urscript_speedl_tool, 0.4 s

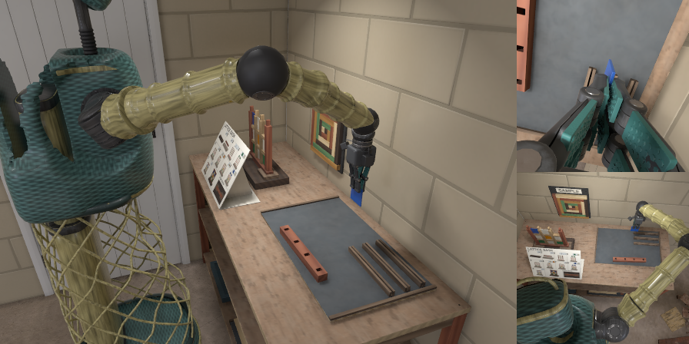R 330 607 1107, 0 100 0, 95 0 32, 2. Base. Camera 1670, -1 44 90, 100 2 0

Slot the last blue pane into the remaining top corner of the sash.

speedl(in_tool([0.227, -0.040, -0.085, 0.00, 0.00, 0.00]), a=5)
rq_move(255)
set_base([0.000, 0.000, 0.000])
